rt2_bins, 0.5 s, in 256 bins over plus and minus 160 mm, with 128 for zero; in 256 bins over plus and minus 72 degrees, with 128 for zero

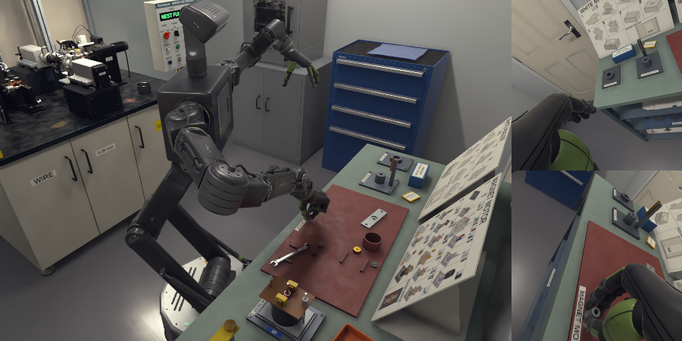R 401 -163 34, -3 3 -100, 66 75 0, 4, tips 16 36 124, 24 55 125, 6 54 125, -10 40 61, -21 40 55. L 334 303 306, 0 0 -100, -100 0 0, 96, tips 15 12 123, 21 -106 124, 4 -106 125, -13 -107 122, -28 -104 102. Base. Camera 376 -1083 775, -13 84 -53, 99 15 -1

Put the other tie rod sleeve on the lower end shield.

0 128 128 133 128 128 128 255 128 128 128 128 128 128 128 128 128 128 129 126 128 129 126 128 128 128 128 128 128 0 128 128 128 128 128 128 128 128 128 128 128 128 128 128 128 128 128 128
